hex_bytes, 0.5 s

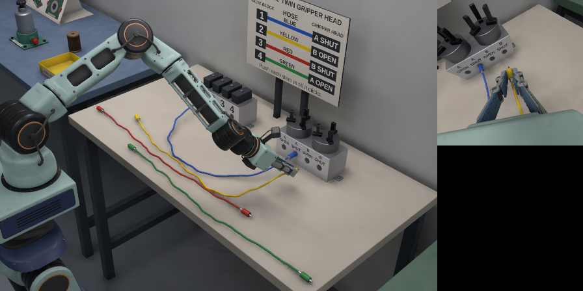R 212 1075 1422, 66 67 35, 43 4 -90, 14. Base. Camera 1156, 0 57 82, 100 0 0

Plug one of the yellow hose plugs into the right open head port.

88B62EA91A0D87458FFFF800800800
